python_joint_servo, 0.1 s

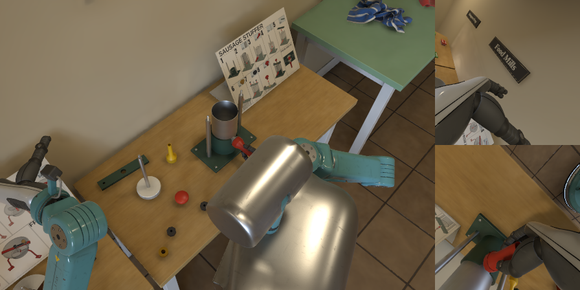R joints -59 27 16 136 158 33 65, 264 -444 854, 93 -37 0, 0 0 -100, 19, tips 15 29 124, 24 63 126, 6 63 125. L joints 99 21 -25 106 36 -101 123, 540 132 1467, 64 -76 -11, -75 -65 14, 96, tips 15 12 123, 21 -106 124, 4 -106 125. Torso joints 304. Base. Camera 44 336 2048, 23 -52 -82, -92 -40 0
right.servo_j([-1.030, 0.476, 0.288, 2.373, 2.757, 0.576, 1.128])
right.gripper.move(0.019)
right.move_thumb(0.015, 0.029, 0.124)
right.move_index(0.024, 0.063, 0.126)
right.move_middle(0.006, 0.063, 0.125)
left.servo_j([1.733, 0.366, -0.430, 1.858, 0.632, -1.763, 2.147])
left.gripper.move(0.096)
left.move_thumb(0.015, 0.012, 0.123)
left.move_index(0.021, -0.106, 0.124)
left.move_middle(0.004, -0.106, 0.125)
torso.move(0.304)
base.move(0.000, 0.000, 0.000)

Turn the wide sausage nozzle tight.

right.servo_j([-0.993, 0.461, 0.241, 2.378, 2.678, 0.674, 1.059])
right.gripper.move(0.018)
right.move_thumb(0.015, 0.028, 0.124)
